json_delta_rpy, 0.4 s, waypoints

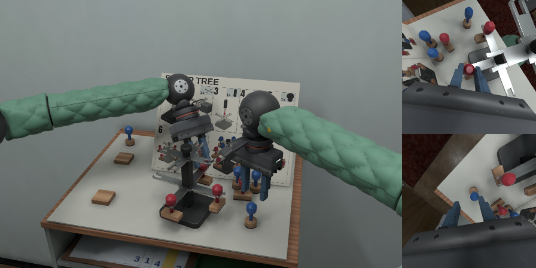R 755 -181 129, -1 0 -100, 34 94 0, 43. L 853 -7 112, -34 -46 -82, -82 58 1, 25. Camera -49 -377 726, 81 34 -48, 38 -93 -1

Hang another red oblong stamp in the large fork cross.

{"right": {"position": {"x": -0.3, "y": 0.0, "z": 0.3}}, "left": {"position": {"x": 0.1, "y": 0.6, "z": -0.2}, "grip": 0.37}}
